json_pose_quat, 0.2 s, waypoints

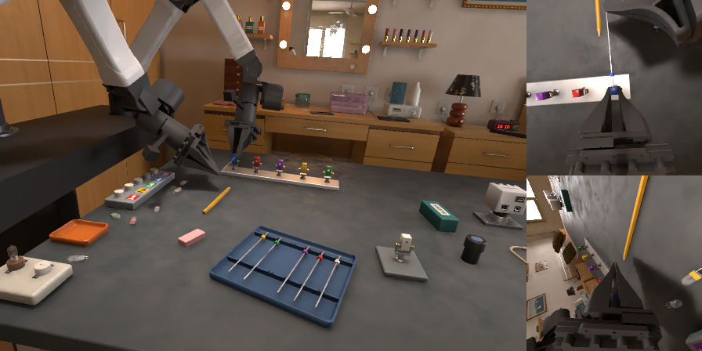R 371 82 787, 84 11 -53, -54 11 -83, 0. L 398 208 793, -6 -40 -91, -99 16 -1, 12. Camera 501 -540 1015, -3 94 -34, 100 6 6
{"right": {"position": [0.371, 0.082, 0.787], "rotation": [0.391, -0.605, 0.633, -0.285], "gripper": 0.000}, "left": {"position": [0.398, 0.208, 0.793], "rotation": [0.155, 0.633, -0.745, 0.139], "gripper": 0.012}}

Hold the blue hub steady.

{"right": {"position": [0.370, 0.083, 0.787], "rotation": [0.392, -0.605, 0.632, -0.283]}, "left": {"rotation": [0.156, 0.633, -0.745, 0.138], "gripper": 0.011}}
